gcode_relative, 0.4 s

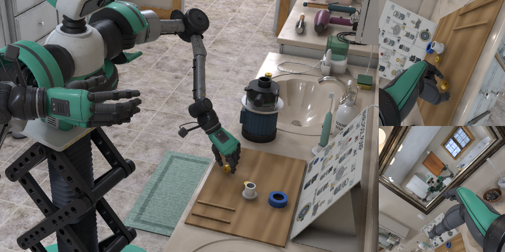R 426 -334 585, 31 95 -4, 95 -31 6, 96, tips 15 -12 123, 21 106 124, 4 106 125, -13 107 122, -28 104 102. L 414 270 30, 9 24 -97, -95 32 -1, 25, tips 15 -19 124, 15 -74 125, 7 -44 74, -10 -40 66, -22 -39 60. Base. Camera 1015 -1106 1077, -41 75 -51, 87 50 4

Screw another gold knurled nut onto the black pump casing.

T2 G91 G1 X-0.7 Y-1.4 Z-1.7 A14.6 B-4.9 C-0.7 S24.8
